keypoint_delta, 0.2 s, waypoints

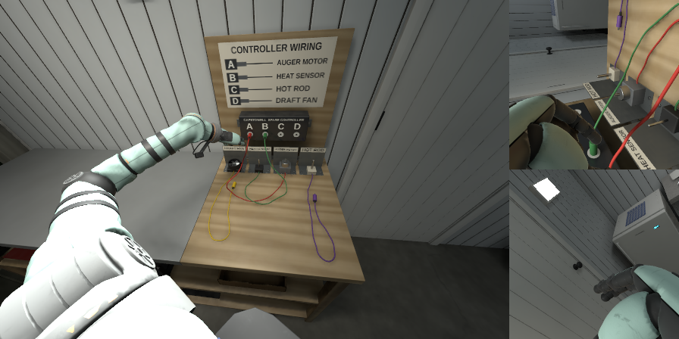R 497 92 32, 2 11 99, 97 25 -5, 81, tips 13 -10 103, 18 89 104, 3 90 105. L -88 359 574, 9 69 72, -99 0 12, 19, tips 13 -17 105, 13 -61 105, 5 -38 60. Base. Head 36 37. Camera 558, -3 65 76, 100 5 0

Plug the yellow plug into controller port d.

R500500500501500501501500500 L472504453501503500509502497t500500500i500500500m500501502 B500500500 E499500
